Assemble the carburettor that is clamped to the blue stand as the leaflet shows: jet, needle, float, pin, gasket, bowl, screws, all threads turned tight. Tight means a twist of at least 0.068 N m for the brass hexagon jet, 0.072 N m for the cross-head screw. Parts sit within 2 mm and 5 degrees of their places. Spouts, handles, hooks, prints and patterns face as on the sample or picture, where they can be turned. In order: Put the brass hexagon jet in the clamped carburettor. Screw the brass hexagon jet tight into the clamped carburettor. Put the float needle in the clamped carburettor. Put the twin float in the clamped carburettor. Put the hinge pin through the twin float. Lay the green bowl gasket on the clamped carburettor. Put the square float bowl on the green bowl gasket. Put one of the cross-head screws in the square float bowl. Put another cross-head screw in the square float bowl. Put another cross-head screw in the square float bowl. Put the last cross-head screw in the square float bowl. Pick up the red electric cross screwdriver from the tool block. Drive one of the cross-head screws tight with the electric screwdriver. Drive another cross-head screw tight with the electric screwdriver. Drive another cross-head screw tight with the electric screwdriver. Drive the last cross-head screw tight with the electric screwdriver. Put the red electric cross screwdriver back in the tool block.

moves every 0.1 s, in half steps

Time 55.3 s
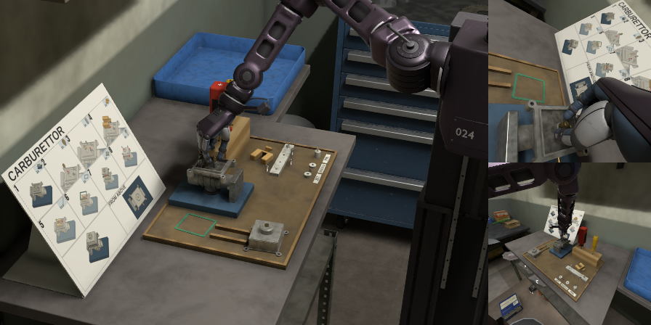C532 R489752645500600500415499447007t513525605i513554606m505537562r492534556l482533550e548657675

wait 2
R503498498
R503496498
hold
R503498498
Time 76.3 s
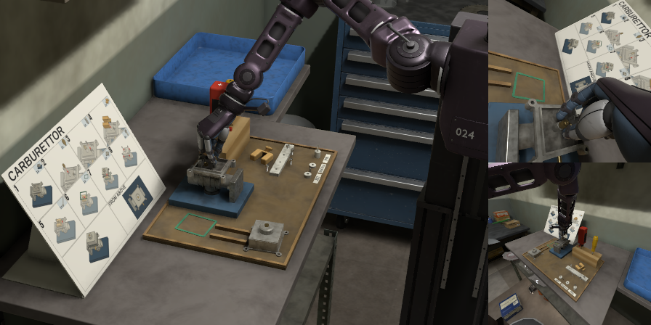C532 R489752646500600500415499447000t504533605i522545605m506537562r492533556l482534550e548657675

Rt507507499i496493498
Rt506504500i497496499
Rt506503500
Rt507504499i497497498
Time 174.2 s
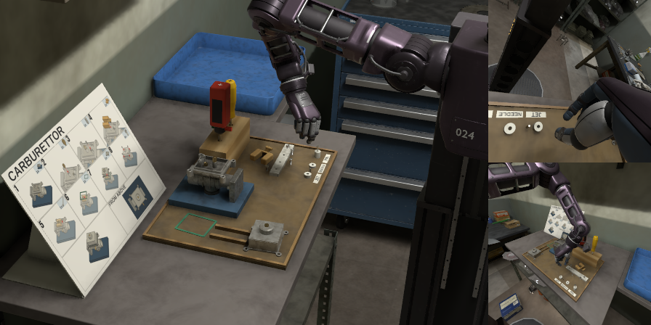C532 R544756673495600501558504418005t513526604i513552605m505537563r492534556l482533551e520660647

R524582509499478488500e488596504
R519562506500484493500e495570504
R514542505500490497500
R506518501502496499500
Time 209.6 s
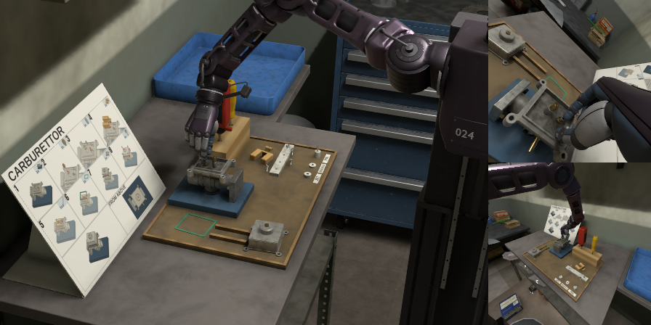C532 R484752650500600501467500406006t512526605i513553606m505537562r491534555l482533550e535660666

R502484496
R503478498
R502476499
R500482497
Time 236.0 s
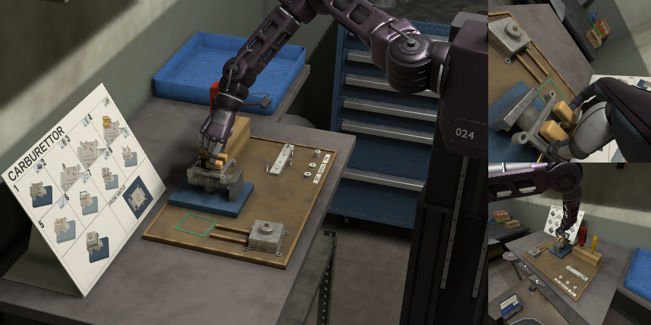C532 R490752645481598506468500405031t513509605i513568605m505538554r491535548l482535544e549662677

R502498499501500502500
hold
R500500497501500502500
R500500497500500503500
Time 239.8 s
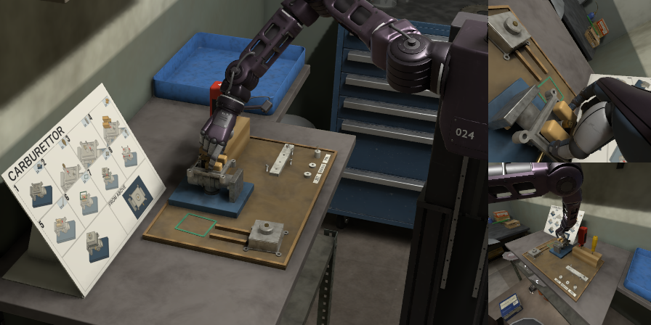C532 R489753645477597506467498406031t513509605i513568605m505538554r491535548l482535544e550664678

hold
R500500497501500502500t502508499
R502500496500500503500
hold
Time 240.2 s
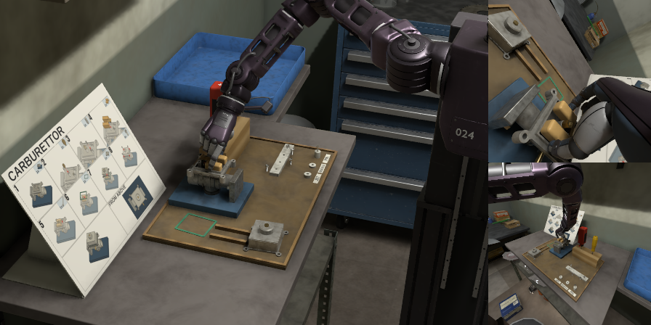C532 R489753645476597506467498405031t514509604i513568605m505538554r491535548l482535544e551665678

R503498498
R503498498501500502500
hold
R503500498
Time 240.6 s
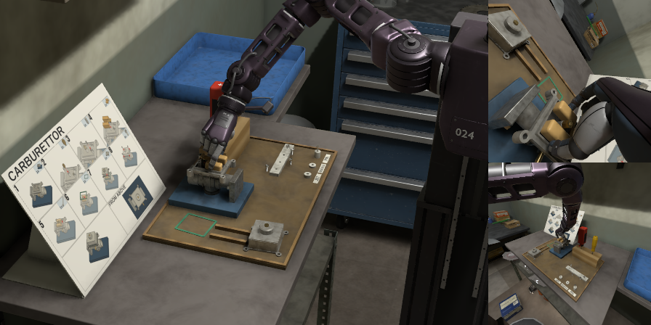C532 R489753645475597506467498405031t514509604i513568605m505538554r491535548l482535544e551665679

R503500498498500501500
R503502498
hold
R500502497
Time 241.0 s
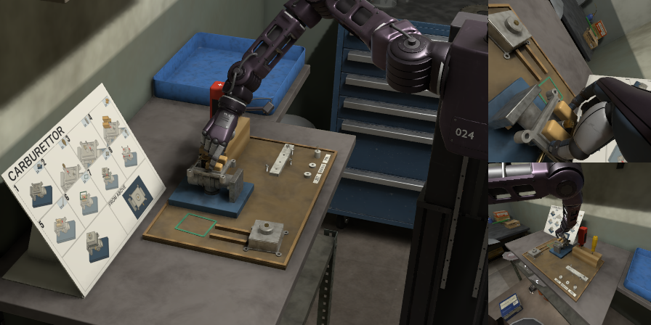C532 R490754645475597505468497405031t513510604i513568605m505538554r491535548l482535544e552666679

R500500497
hold
hold
Rt501504500i500496500
Rt500499500i500499500
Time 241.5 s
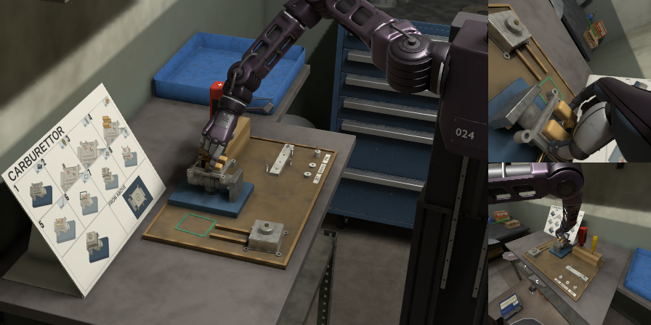C532 R489754645475597506468497405031t513510604i513568605m505538554r491535548l482535544e552666679

Rt500498500i500502500
Rt500496500i500504500
Rt500496500i500504500
hold
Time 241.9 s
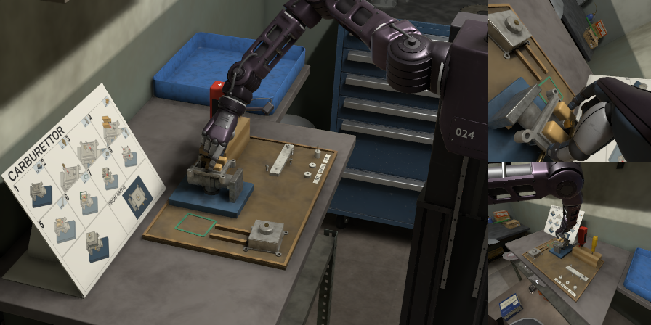C532 R489754646475597506467497405037t513505604i513572605m505538554r491535548l482535544e552666679

Rt500499500m500499503r500500502l500499502
Rm500500505r500500503
Rm500500505r500499503
Rm500500505l501498503
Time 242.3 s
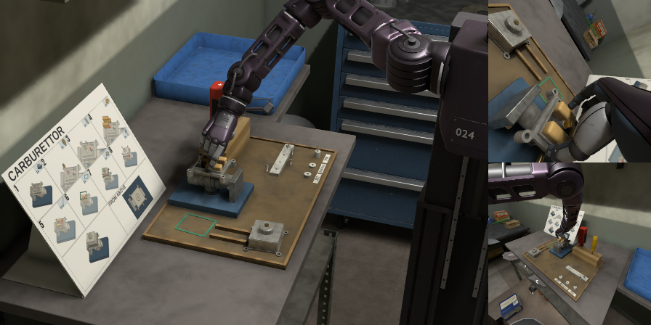C532 R489754645475597506467497406038t513505604i513573605m505537559r491535551l482534546e552666679

Rm500499504r500500502l501499503
Rr500500502l501499503
Rt500501500
R502498496r500500502
R500486497l500500501
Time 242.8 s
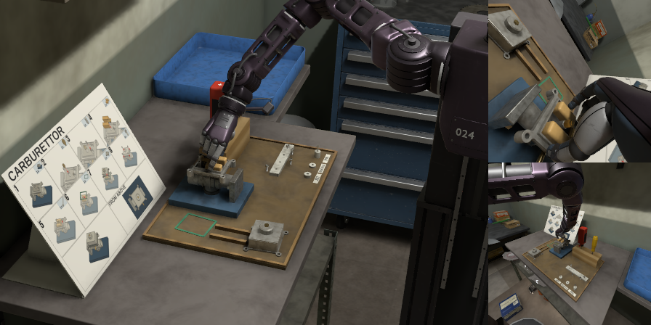C532 R490754645475597505467497405037t513505604i513573605m505536562r491535554l482532549e552666679

R499474498
R495466504r500499501l500500501
R490464510
R488468514
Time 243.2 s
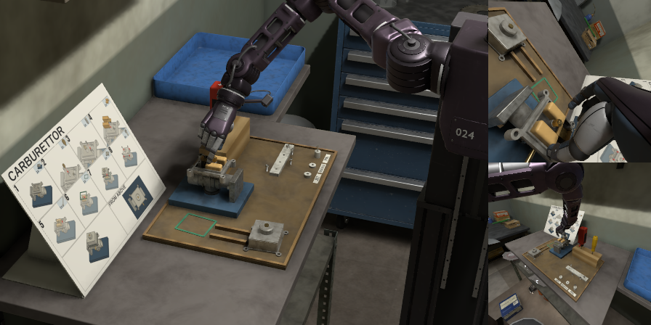C532 R488748646475597506467497405036t513506604i513573605m505536562r491534555l482532550e553662679

R487472512
R492482506
hold
hold
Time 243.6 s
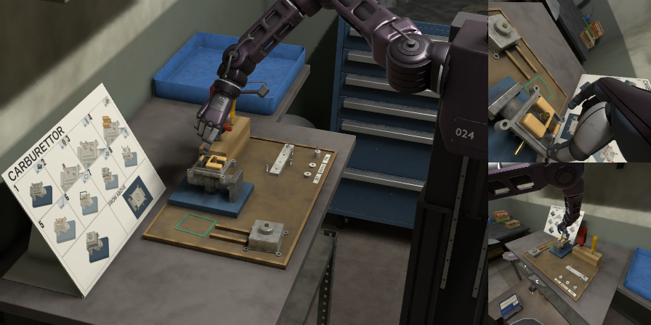C532 R487745649475597505467497406036t513506604i513573605m505536562r491534555l482532550e553660678

hold
R500484497t500505500i500494500
R500468497
R502458496t500505500
R502464496t499500500i500499500
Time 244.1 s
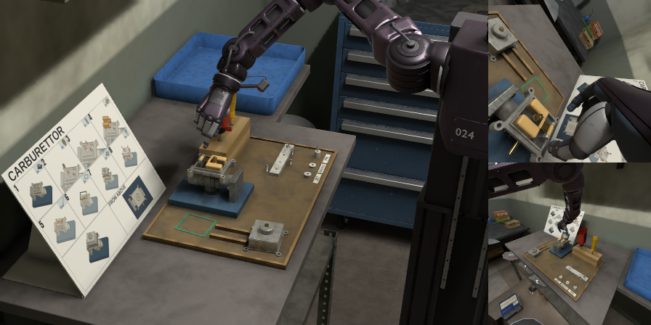C532 R486740649475597506468497405029t513510604i513567605m505536562r491534555l482532550e554656678

R503476498t500507500i500492500
Rt500503500i500498500
R500498497t501510499i501490499m500500499r500500499l500500499
Rt500499500i500503500m500500501r500500501l500501500
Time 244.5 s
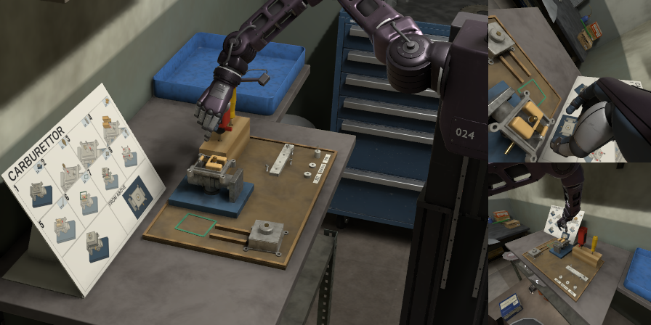C532 R487737649475597506467497406022t513515604i513562605m505536562r491534555l482532550e555654678

Rr500500501
Rm500500501r500500501l500500501
B500501500
B503508500
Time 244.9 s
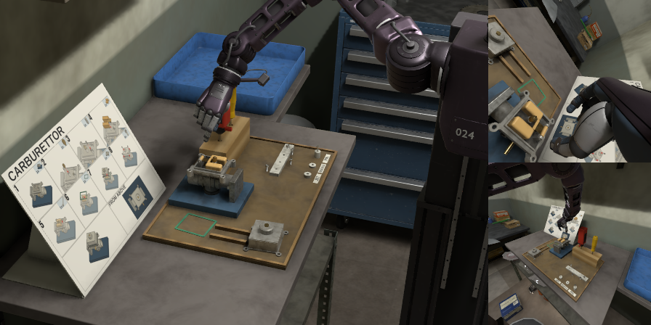C532 R487737649475597505467497406025t513513604i513566605m505536563r491534556l482533550e554654678

B507521500
B513536501
B517548501
B519555501
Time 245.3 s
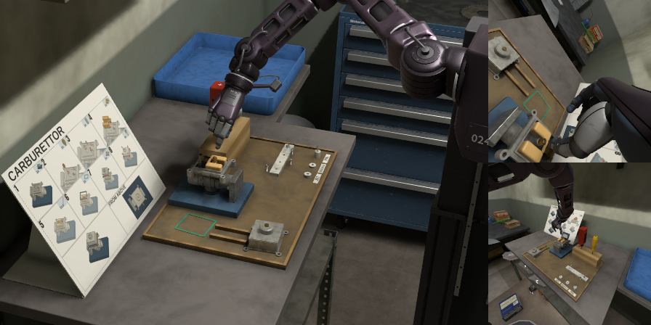C532 R496737639475597505468497405025t513513604i513566605m505536563r491534556l482533550e564653668

B519557501
B518554501
B516545501
B511532501
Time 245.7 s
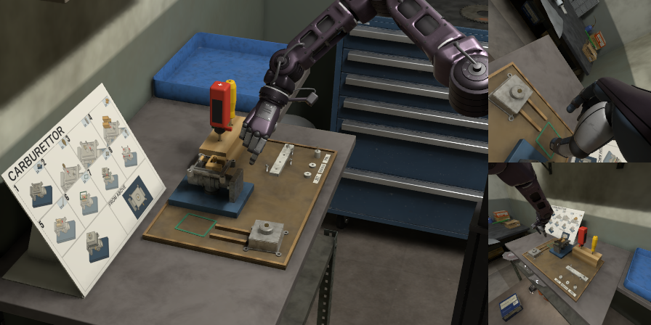C532 R513737622475597506468497405026t513513604i513566605m505536563r491534556l482533550e580654652

B506517500
hold
hold
hold
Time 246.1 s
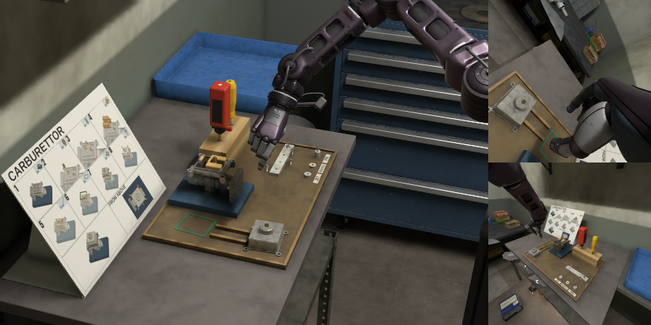C532 R516737620475597505468497405026t513513604i513566605m505536563r491534556l482533550e584654649

hold
hold
hold
hold
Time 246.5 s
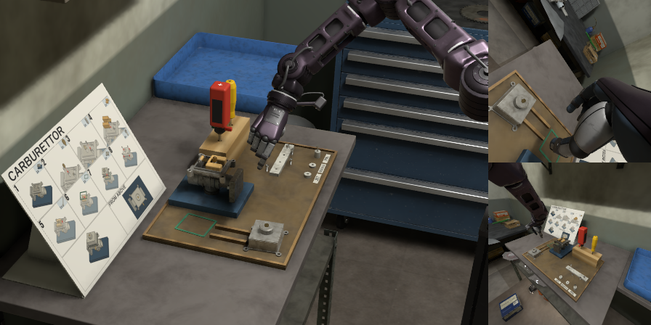C532 R516737620475597506468497405026t513513604i513566605m505536563r491534556l482533550e584654649

hold
R504502505504504502500t500508500i500493500
R510504510507510502500t500512500i500488500
R517506520512518503500t500512500i500488500
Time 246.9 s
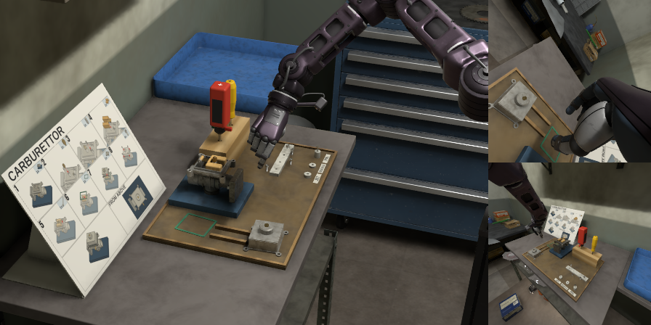C532 R516737621474596508465498406017t513519604i513560605m505536563r491534556l482533550e584653649

R519510526516524505500t500503499i500497499m500500499r500500499
R521514534520530507500t501512497i502488497m500500498r500500498l501500498
R522516536522532509500t500502500i500497500m500501500r500500499l501500500
R524516539523534508500
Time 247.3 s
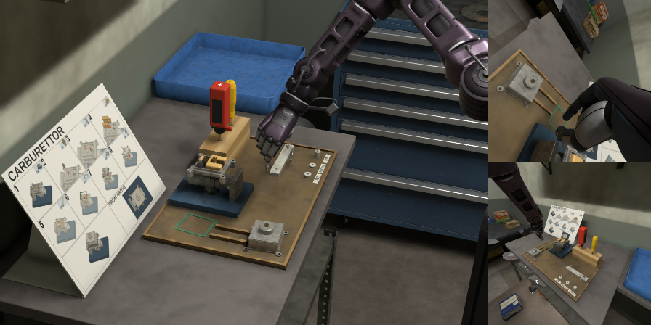C532 R520740628473593524449508415001t513529603i514549604m505536562r491534555l482533549e586648648

R524516539523534508500t500500501i499500500m500500501r500500501
R524518539523532508500t501514496i502487495m500500498r500500499l500500498
R523518540523534508500t500505499i500495499m500499500r500501500l500500499
R524518542525534506500t499497501i499504502r500500501l500500501
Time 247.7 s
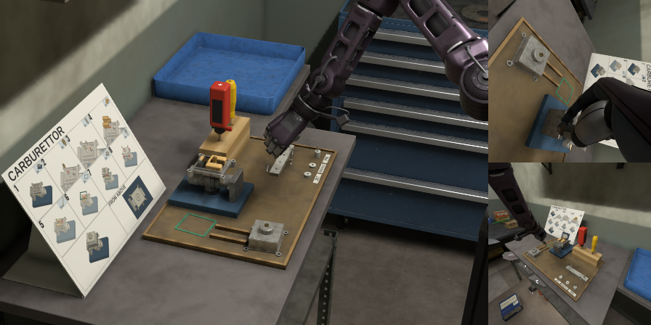C532 R525743637476587544430516430000t513534603i514544603m505537561r492534554l482533549e585644646

R524518542525534506500m500500501r500500501l500500501
R524518539523534508500
R523516540524534509500
R523516540524534509500i500501500
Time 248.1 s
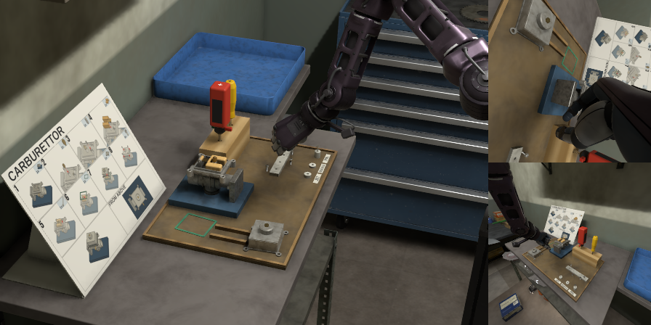C532 R530747646484577561416522451003t512528604i513551606m505537562r492534556l482533550e580645643

R521518542525534506500e462522486
R523518540523534508500e461526484
R523518540523532508500e462530486
R523518540523534508500e464536489
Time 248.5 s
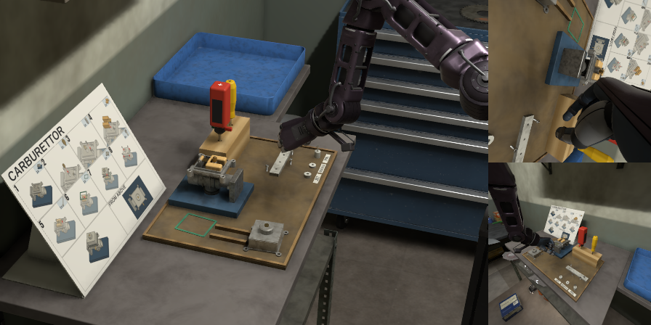C532 R534749654494568573407523472004t512527605i513551605m505537562r492534556l482533550e574650641

R521518542523534508500
R521518542525534506500
R521518542525534506500
R521518542524534509500e452544469
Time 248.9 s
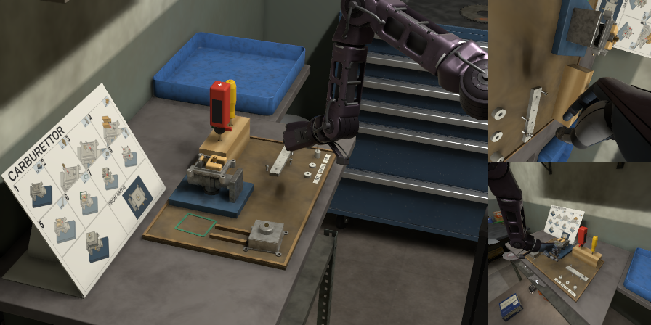C532 R539753664511554583402521500004t512527605i513551605m505537562r492534556l482533550e567657639

R520518543524534509500e444542455
R520518543523534508500e436546441
R520518543523534508500e440552440
R522516543523534508500e446556438
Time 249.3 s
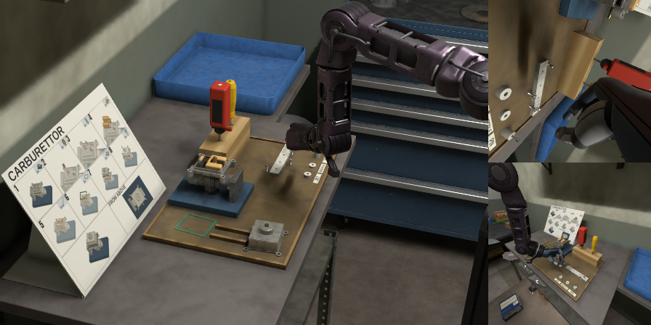C532 R543756673528542586404513525004t512527605i513551605m505537562r492534556l482533550e556666630

R522518543523534508500e453564438
R524520545522530506500e462568443
R524518545520524507500
R525518544515508506500
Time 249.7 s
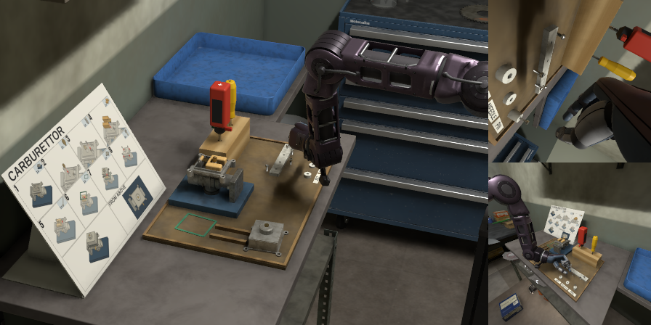C532 R548760682543531585410503544004t512527605i513551605m505537562r492534556l482533550e549678619

R525516544510492503500
R526514538504478502500e498554481
R521510532503474500500e504546492
R520508523500478500500e506536498
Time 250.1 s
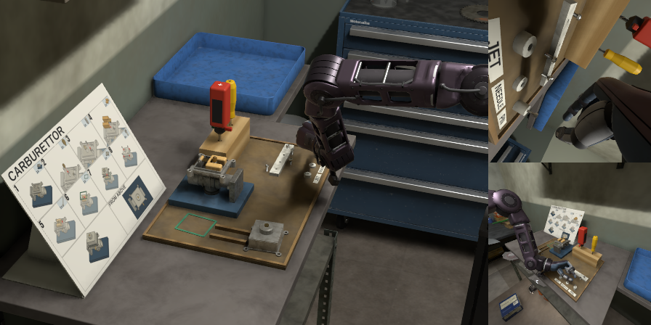C532 R552763690534528590406500535004t512527605i513551605m505537562r492534556l482533550e548689615

R514506515499484498500e506526501
Re503512500
R503500500500496500500
hold
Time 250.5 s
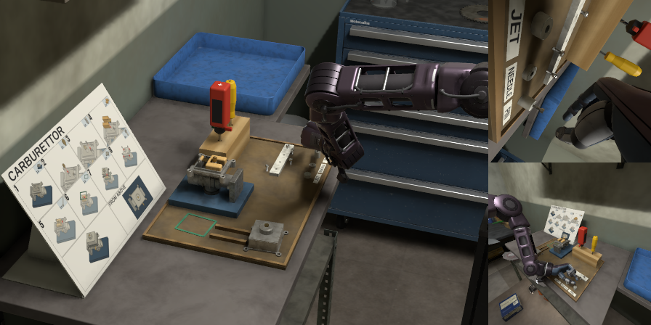C532 R553764693527528592404500528004t512527605i513551605m505537562r492534556l482533550e548692615

hold
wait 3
R500496497
hold
hold
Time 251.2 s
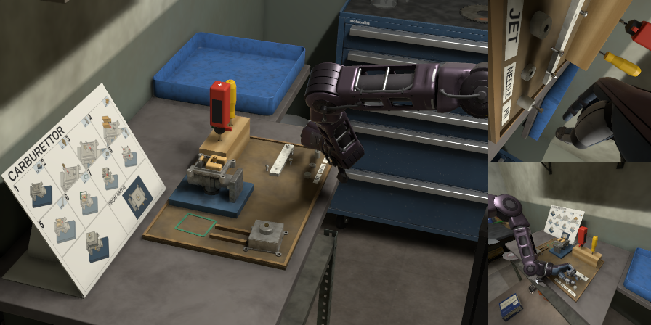C532 R553763693527528592404500528004t512527605i513551605m505537562r492534556l482533550e548692615

R500500497
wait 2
R500510497
R500522497e507524502
R502528496e508530501
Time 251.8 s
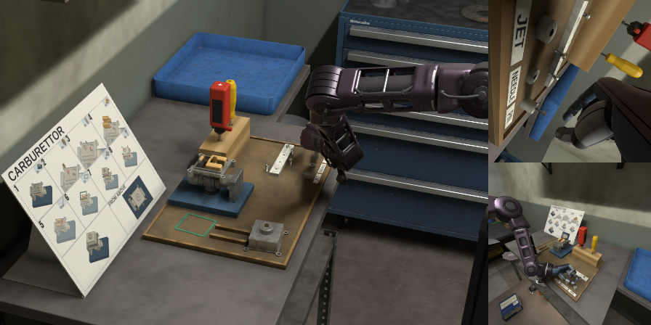C532 R553765693527528592404500528004t512527605i513551605m505537562r492534556l482533550e549694615

R502524496e509526506
R502520496e507522502
R500516497e507518502
R500514497e506516501
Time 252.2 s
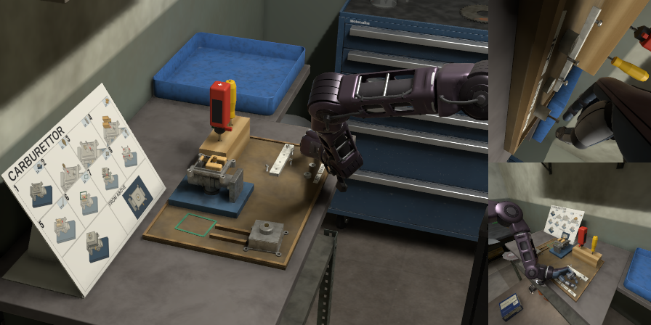C532 R553770692527528592404500528004t512527605i513551605m505537562r492534556l482533550e550698615

R500514497e506514501
Re505512504
R503502498501498502500
hold
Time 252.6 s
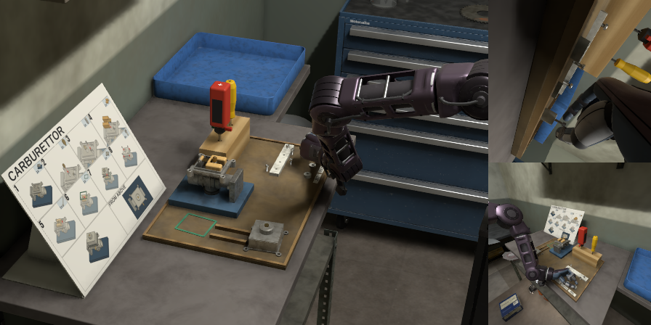C532 R553772692527528592404500528004t512527605i513551605m505537562r492534556l482533550e551700616

hold
R500498497
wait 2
Rt500505500i500495500
hold
R500498497t501505500i501494500
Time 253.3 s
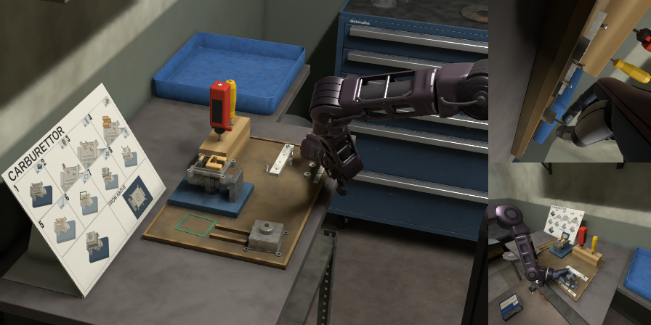C532 R553772692526528592404499527000t512530605i513548606m505537562r492534556l482533550e551700616

Rt500505500i501494500
Rt501504498i501495498
Rt501507497i501493497m500500497r500500498l500500498
Ri501494497
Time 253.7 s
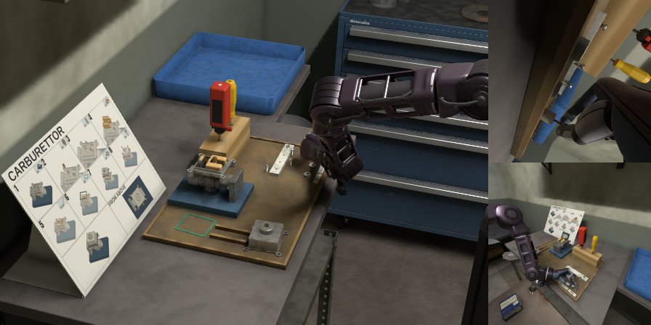C532 R553772692526528593404499527000t513530605i514545606m505537562r492534555l482533550e551700616

Ri501496498r500500497l501500498
Ri501497498m500500497l501500498
Ri500497498r500500498
hold
Ri500497498m500500498r500501498l500501499
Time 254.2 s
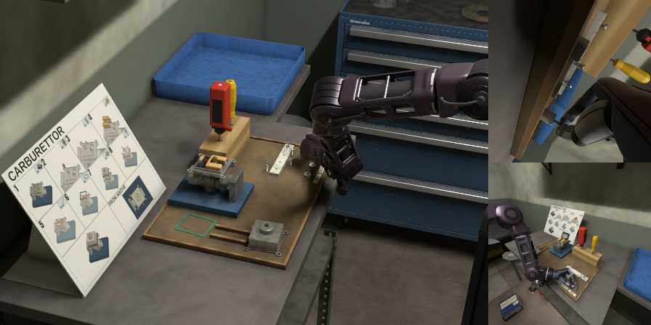C532 R553772692526528593404499527000t513530605i514544606m505537557r492534552l483533547e551700616

hold
hold
R503498498
hold
hold
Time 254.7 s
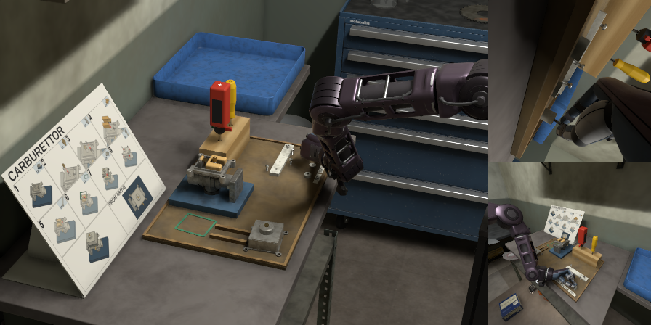C532 R553772692526528592404499527000t513530605i514544606m505537556r492534551l482534546e551700616

hold
R503490498
R503480498
R502472496
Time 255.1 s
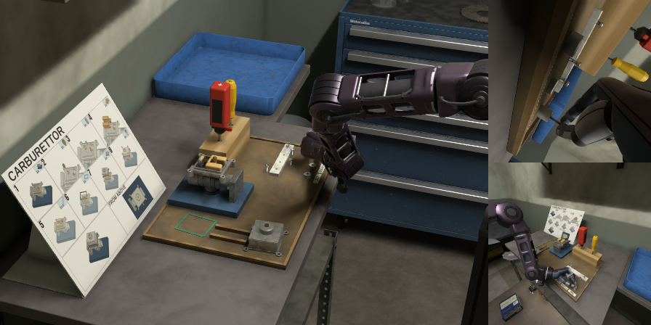C532 R553770692526528593404499527000t513532604i514543605m505537556r492535551l482534546e551699616

R502470496
R502462499t500507499i501495498r500501499l500500499
R499454498497500500500t500507499i501495498
R491434492494500502500
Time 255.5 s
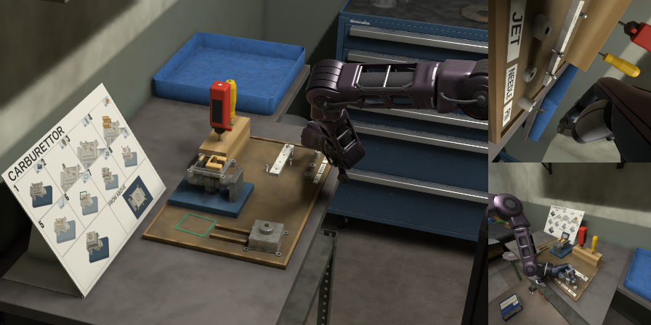C532 R553764692526528592404500527000t513534604i514541605m505537556r492535550l482534545e549691617

R483418488488502504500t500506499i500498499m500500501r500500501l500500501
R475400484484502505500t501505499i500499500m500500503r500499502l500500502
R471392482479500506500i500500501m500500504r500499503l500499503
R466400478475500506500t501505499i500499500m500500504r500499503l500499503
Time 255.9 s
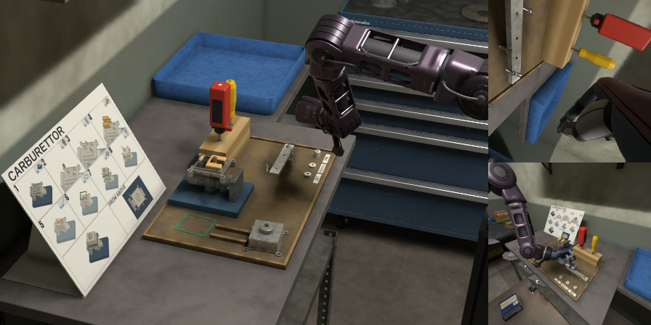C532 R548744689525540588404500528000t512534605i514543605m505537559r492534552l482533547e549668618

R462416476472500509500t501508498i501495498m500500501l500500501
R457442472467500510500r499500500
R450464470463500510500t501506498i501494498m500500499r500500499
R446482468461502512500t501506498i501493498m500500499l501500499
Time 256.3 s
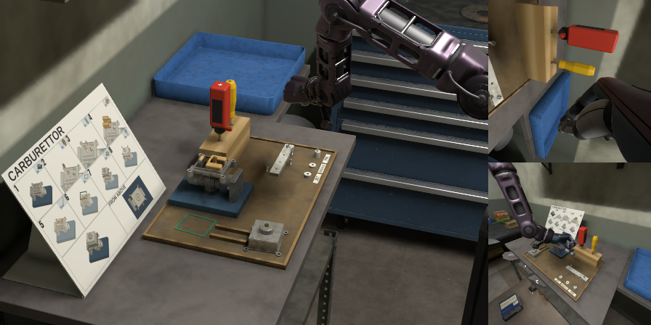C532 R539735684522560577404500528000t512536605i514544606m506537559r492534553l482533548e554647618

R446490468460502513500i501493498m500500498r500500498
R445494466460500513500t501505498i501494498l501500499
R446494468460500513500t501504498i501495498m500500499r500500499
R446494468460500513500m500500501r500500501
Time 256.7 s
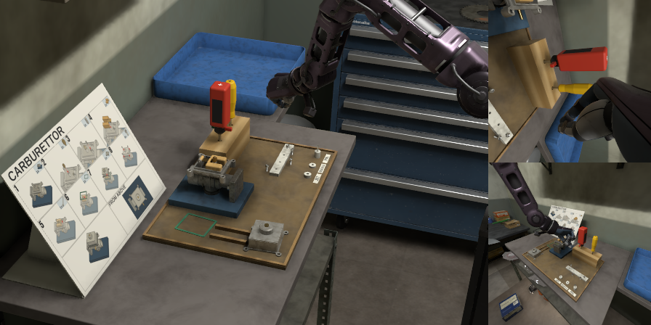C532 R528734677517580557404499529000t512534605i514542605m506537558r492534551l482533547e560639621

R446496468458500514500t501504498i501497499
R444496469460500513500t500503499i500499500m500500502l500500501
R446496468458500511500t500504499r500500501
R446496468458500511500t500506498i500497499l500500501
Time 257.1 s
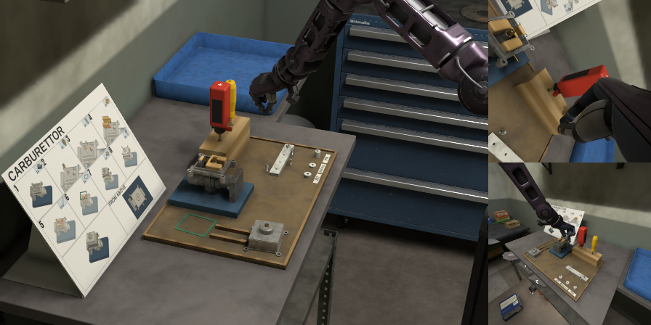C532 R517734671510594533404500529000t512534604i514543606m506537560r492534553l482533548e566638627

R446496468460500513500t501506498m500500499r500500499
R447496470460500513500l500500499
R446498468460500513500m500500498
R446502468460500513500i501496498
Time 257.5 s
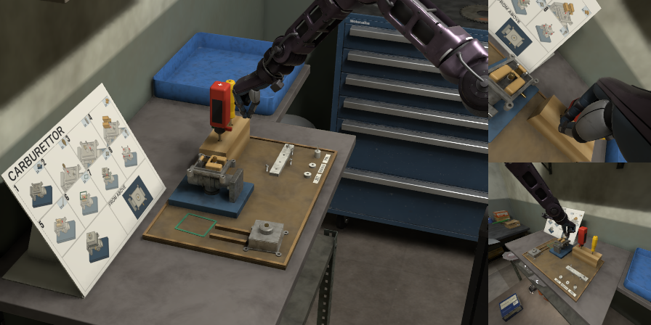C532 R507734666503599510404500530000t512535604i514544606m506537559r492534552l482533547e570642635

R445508466460500513500r500501499
R447526470460502513500
R451544472464502512500l500500499
R458552477470500510500
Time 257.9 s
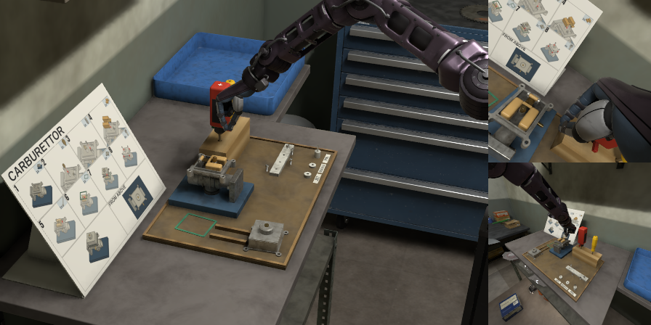C532 R495740659494598480405500530000t512536604i515544605m506537558r492535551l482533546e570655641

R465548484478500507500t501503499
R472538493486500505500
R477530500i501496499
R479526506498500501500
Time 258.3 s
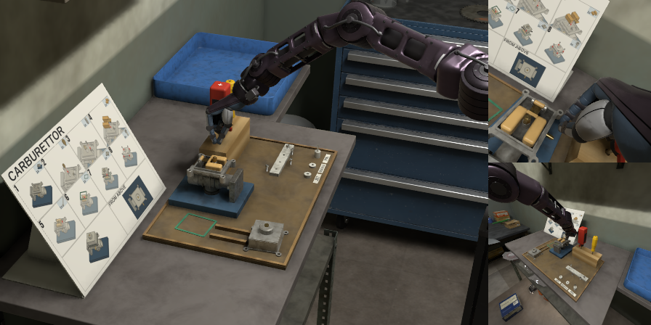C532 R490748658492596472405500530000t512535604i515544606m506537558r492535551l482533546e567668641

R478526511
R477524510t500503498
R480520507
R490512503
